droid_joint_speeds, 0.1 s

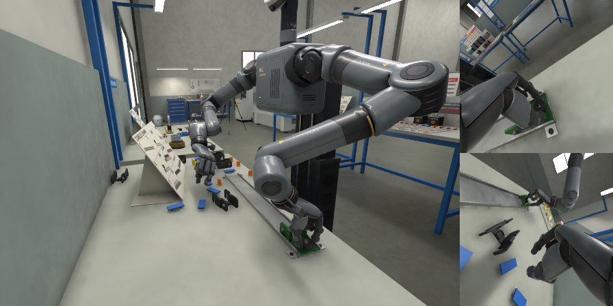R joints 44 46 -78 116 57 -23 -40, 440 81 97, 38 34 -86, -33 92 21, 14, tips 17 25 124, 25 67 125, 6 44 75, -13 40 66. L joints -13 77 -24 117 82 -95 -145, 244 422 26, 0 -1 -100, 99 14 0, 10, tips 17 -27 123, 25 -64 125, 6 -44 65, -13 -41 57. Torso joints 787. Base. Camera 580 837 410, -30 -91 -27, -95 32 -3

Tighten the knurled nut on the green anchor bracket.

[0.00, 0.01, 0.00, 0.01, 0.00, 0.00, 0.00, 0.86, 0.000, 0.000, 0.000, 0.000, 0.000, 0.000, 0.000, 0.000, 0.000, 0.000, 0.000, 0.000, 0.05, 0.03, -0.16, 0.10, -0.24, -0.04, -0.25, 1.00, 0.000, 0.000, 0.000, 0.000, 0.000, 0.000, 0.000, 0.000, 0.000, 0.000, 0.000, 0.000, 0.000, 0.000, 0.000, 0.00]
